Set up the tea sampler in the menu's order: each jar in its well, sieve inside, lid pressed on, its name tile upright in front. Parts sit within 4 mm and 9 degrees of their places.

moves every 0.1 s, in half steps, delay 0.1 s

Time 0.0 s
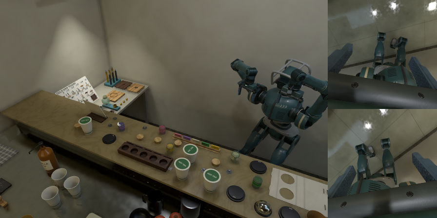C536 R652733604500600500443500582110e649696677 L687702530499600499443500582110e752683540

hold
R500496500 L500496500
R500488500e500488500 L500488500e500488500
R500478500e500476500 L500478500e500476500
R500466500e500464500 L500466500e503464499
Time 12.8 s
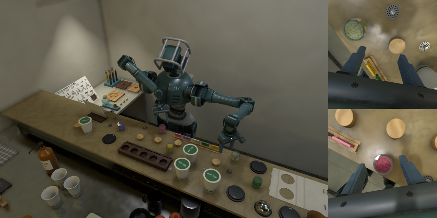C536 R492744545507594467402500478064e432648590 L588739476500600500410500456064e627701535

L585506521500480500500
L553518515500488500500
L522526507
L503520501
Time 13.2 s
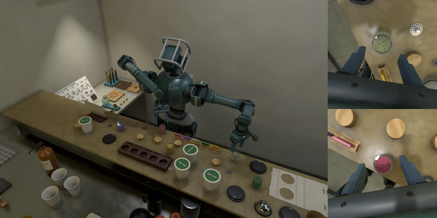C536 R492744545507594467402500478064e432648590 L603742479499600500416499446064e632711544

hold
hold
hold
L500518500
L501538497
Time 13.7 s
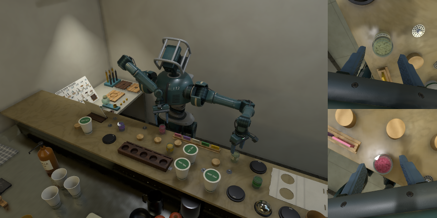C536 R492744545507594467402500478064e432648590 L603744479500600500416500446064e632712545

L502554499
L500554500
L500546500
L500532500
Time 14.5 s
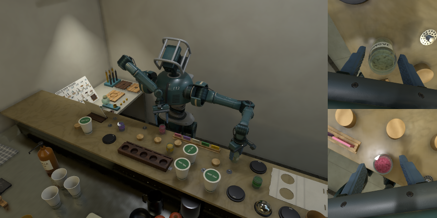C536 R492744545507594467402500478064e432648590 L603758479500600500416500446064e633714547

hold
hold
hold
hold
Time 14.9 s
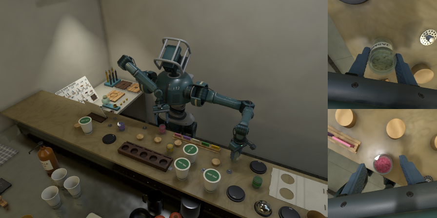C536 R492744545507594467402500478064e432648590 L603758479500600500416500446047e633714547

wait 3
L497476499
L489452497
L468430490500502500500
L444424484500504500500
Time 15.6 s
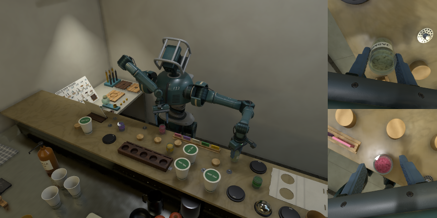C536 R492744545507594467402500478064e432648590 L602753478500600500416500446047e633713546

L421432478499508498500
L407446474500510500500
L402456472502510499500
L401456470500508500500
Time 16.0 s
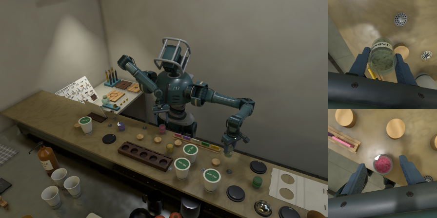C536 R492744545507594467402500478064e432648590 L587739474500600500413500451047e627702536

L399456471500508500500
L399456471498510501500
L397462475498510501500
L396466477500510500500
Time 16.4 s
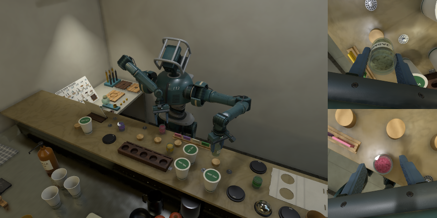C536 R492744545507594467402500478064e432648590 L566730468501600500410501456047e615690524

L392472484500510500500e421456460
L390478487501510502500e419460465
L390486492498510501500
L389494499498510501500
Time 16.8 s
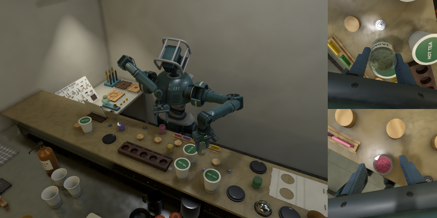C536 R492744545507594467402500478064e432649590 L544724465501600500407501463047e598681515

L390504505500510500500
L389508508500510500500
L389516512500510500500
L392522518499510503500e420498485
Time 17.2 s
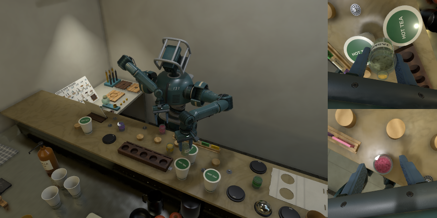C536 R492744545507594467402500478064e432649590 L521725465501600500405501470047e581678509

L397534519499508503500e425502490
L405544518498508501500
L430562514500506500500
L457570509500504500500
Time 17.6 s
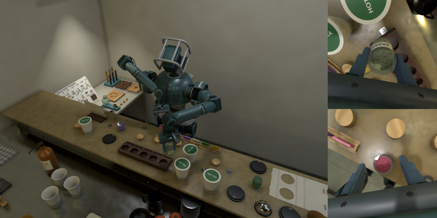C536 R492744545507594467402500478064e432648590 L499731469500600500403500476047e564679507

L481560503
L494542501
L500520500
hold
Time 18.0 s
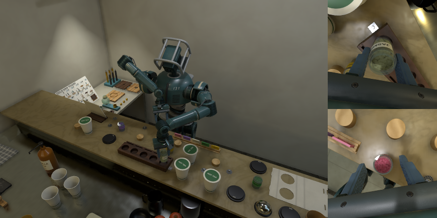C536 R492744545507594467402500478064e432648590 L493743470500600500403500478047e560684505

hold
hold
hold
L496512502
L494524505
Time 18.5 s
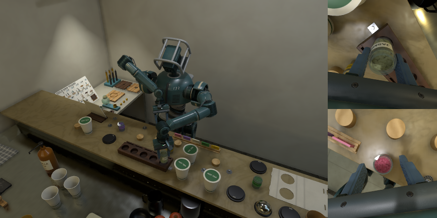C536 R492744545507594467402500478064e432648590 L493744470500600500403500478047e560685505

L494530505
L496526502
L498528501
L500530500
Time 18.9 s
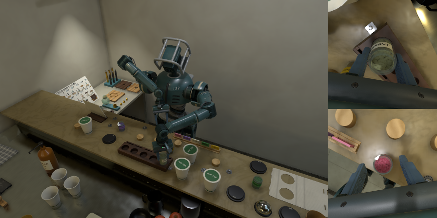C536 R492744545507594467402500478064e432648590 L492750471500600500403500478047e559687504

L500528500
L500522500
L500512500
hold
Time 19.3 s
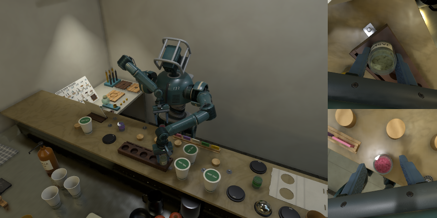C536 R492744545507594467402500478064e432648590 L492755471500600500403500478047e559690503

hold
R501520502 L500504500500500500510
R505540506 L500502500500500500509
R505556504 L502498499
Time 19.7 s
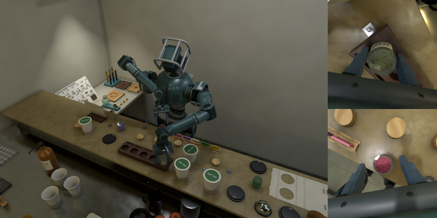C536 R492747546507594467402500478064e433649589 L492756471500600500402500478057e559690503

R502558504 L502492499
R499548503e527510475 L500480500
R501534502500500500474 L498464501
R500518500 L498448501e497470508
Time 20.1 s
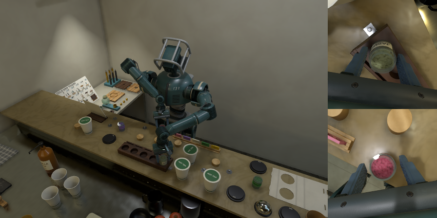C536 R492757546507594467402500478064e438651583 L492753471500600500403500478056e560689504

L500444500
L500452500
L500468500
L500484500
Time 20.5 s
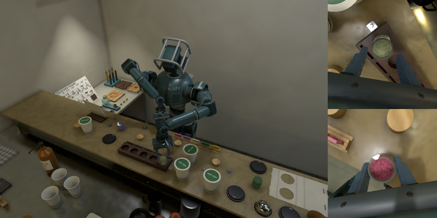C536 R492759547507594467402500478047e440652582 L492743471500600500403500478056e559684505

hold
hold
hold
R501478497 L504478498500500500508
R498456492 L510454497
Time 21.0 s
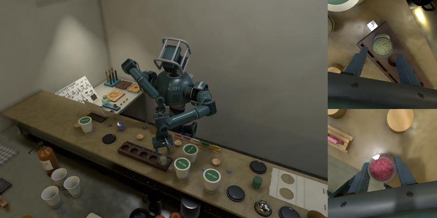C536 R492759547507594467402500478047e440652582 L492741471500600500403500478056e559683505

R493436470500504500500 L537440490497496499500
R488432446500508500500 L567446481495492498500
R483446419500512500500 L593468470492488497500
R480466405500514500500e493520481 L605492468492488497500
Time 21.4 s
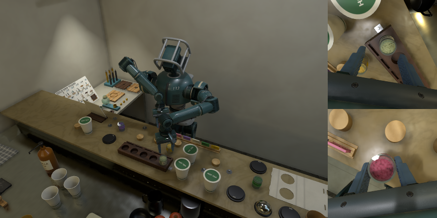C536 R491747540506594466402500481047e434650586 L499731469500600498403500475064e565679507

R476480398500516500500e503524471 L609506466494488497500
R477482395500516500500e507528465 L610506468494488497500
R478482397500516500500e511532460 L610504468492486497500
R478482397498516501500e515534460 L610504468492486497500
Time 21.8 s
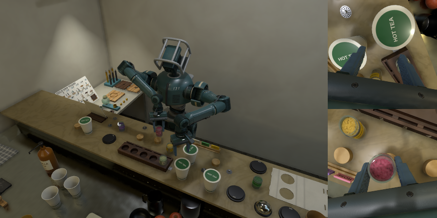C536 R487742520503594467400500492047e433656581 L521730462503600493406500467064e582680509

R478482397498516501500e522536459 L609506466493488495500
R477482395498516501500e526540459 L609506466493488495500
R477482395500516500500e533544456 L609504466491488496500
R477488399499514498500e538548456 L610504468492488497500
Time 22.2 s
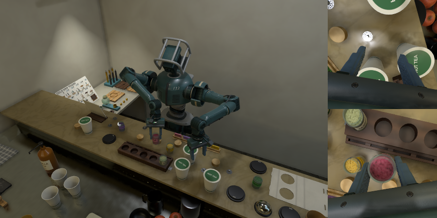C536 R482738498499594466400500503047e437663572 L544731455506599487409500458064e596682513

R482512417497512499500 L610506468493488495500
R487536439498510501500 L610506468493486495500
R493542465 L609504466493486495500e536514522
R495534487 L610504468493486495500e531510520
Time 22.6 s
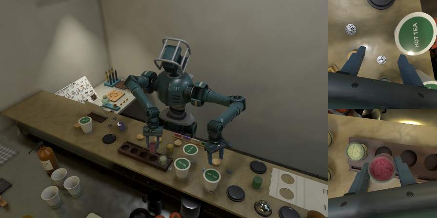C536 R479740481496594467401500512047e444674564 L567732448510598483413500450064e606687518

R499518498 L610504468493488495500e524510517
L610504468493488495500
L610504468493488495500
L610504468493488495500
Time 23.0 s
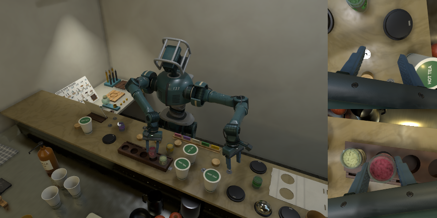C536 R478745479496594466401500512047e445677562 L590733441515597479418500442064e612689522

L610506468492486493500
L605510468492486493500
L585528474495490494500
L562546481495494496500
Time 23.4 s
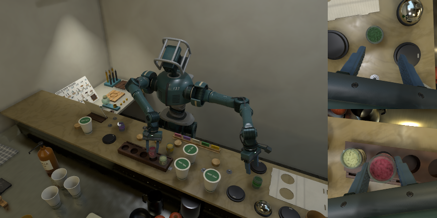C536 R478745479496594466401500513047e445677562 L613735435521595476424500435064e613692522

L533550490
L513538495
L502520499
L498508501500498500500
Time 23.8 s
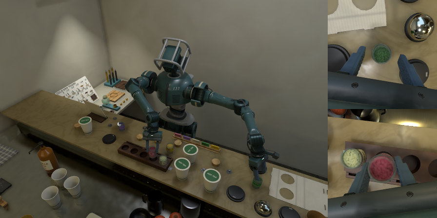C536 R478745479496594466401500513047e445677562 L621744432523594475426500433064e613695521

L498500501
hold
hold
hold
R501514497
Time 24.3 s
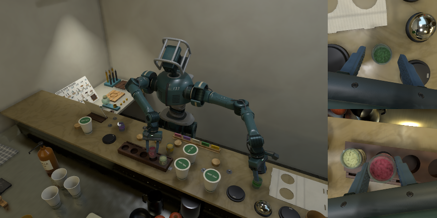C536 R478745479496594466401500513047e445677562 L621744432523594475427500432064e613695521

R502526495
R502532495
R503526496
R503528501
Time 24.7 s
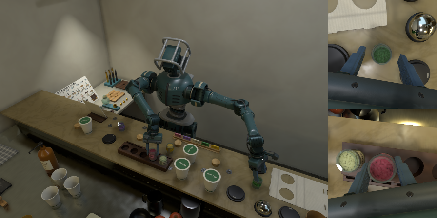C536 R478750478496594466401500513047e446679561 L621744432523594475427500432064e613695521

R501530502
R500528500e493520495
R499524498e491520496
Re492514497
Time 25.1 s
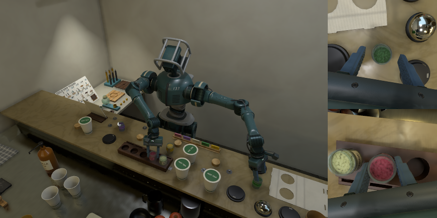C536 R479756478496594466401500512047e445683560 L621744432523594475427500432064e613695521

R500506500
hold
hold
R500504500500500500510 L498518496
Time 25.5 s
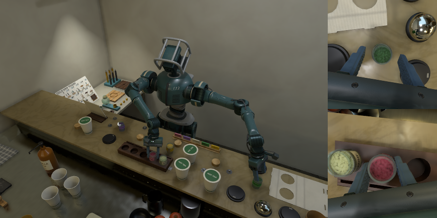C536 R479756478496594466401500513047e444684560 L621744432523594475427500432064e613695521

R500500500 L496536497
L496548497
R500494500 L500550500
R501482502 L500542500
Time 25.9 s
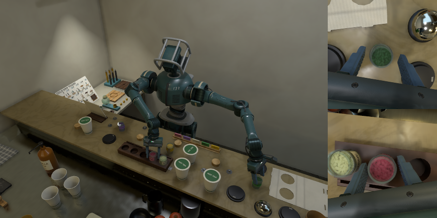C536 R479756478496594466401500513057e444684560 L621752432523594475427500432064e613697521

R500464500 L500530500500500500474
R500448500 L498514501
R498442501
R498452501 L500500500
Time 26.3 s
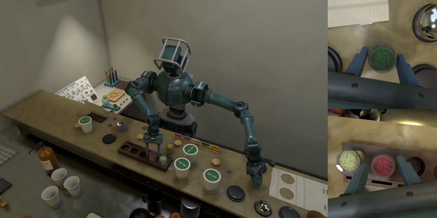C536 R479748478496594466401500513057e444681561 L621757432523594475427500432050e613699520

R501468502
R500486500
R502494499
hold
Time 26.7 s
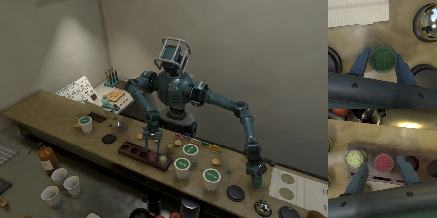C536 R478742478496594466401500513057e444678562 L621757432523594475427500432047e613699520

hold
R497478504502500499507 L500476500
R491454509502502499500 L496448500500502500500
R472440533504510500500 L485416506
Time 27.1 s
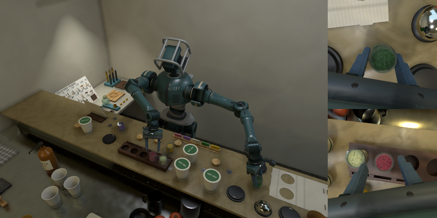C536 R478739478496594466401500513063e444678562 L621754432523594475427500432047e613698521

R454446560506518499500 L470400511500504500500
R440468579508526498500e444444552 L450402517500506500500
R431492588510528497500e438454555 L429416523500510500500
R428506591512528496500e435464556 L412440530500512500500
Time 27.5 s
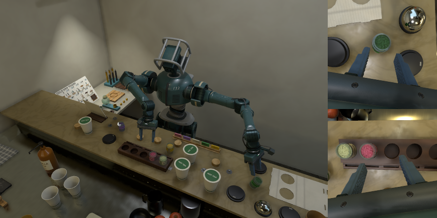C536 R468731491492595471404500526064e436668569 L613735434522594474424500435046e614694522

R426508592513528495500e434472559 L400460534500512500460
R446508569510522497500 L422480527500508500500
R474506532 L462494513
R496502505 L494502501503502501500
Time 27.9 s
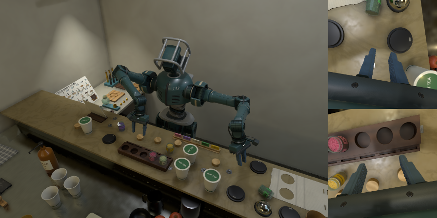C536 R456732507491597479409500542064e424662581 L596727441521594472420500440022e615691524

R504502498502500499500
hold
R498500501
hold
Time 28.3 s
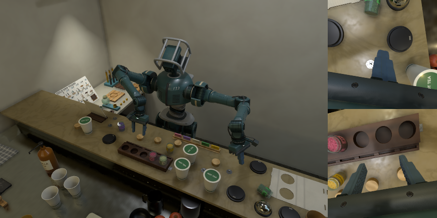C536 R456732507491598480409500543064e423662581 L596728440520594473419500441000e614690523

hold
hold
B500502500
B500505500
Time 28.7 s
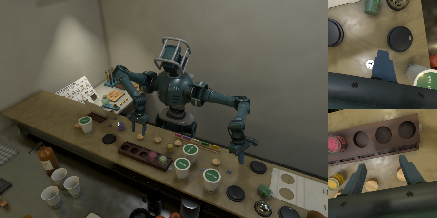C536 R456732507491598480409500542064e423662581 L596728440520594473419500441000e614690523

B500509500
B500512500
B500516500
L500500500 B500520500
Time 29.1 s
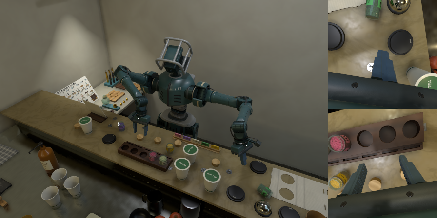C536 R459732505491598480409500542064e426662580 L599728439520594473419500441000e617690522

B500524500
B500526500
B501529500
B501532500
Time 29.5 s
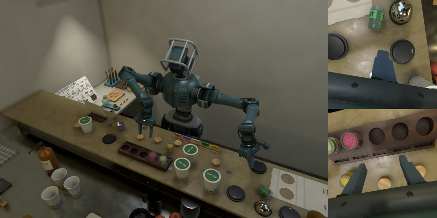C536 R468732500491598480409500542064e434662576 L608728434520594473419500441000e625690517

B500534500
B500536500
B500538500
B501539500
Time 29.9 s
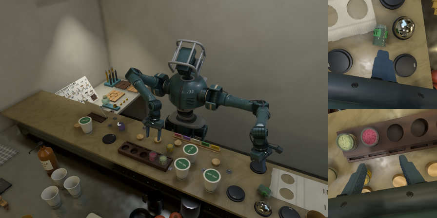C536 R481732494491598480409500542064e446662569 L621728427520594473419500441000e638690511

B500540500
B500540500
B500541500
B501540500
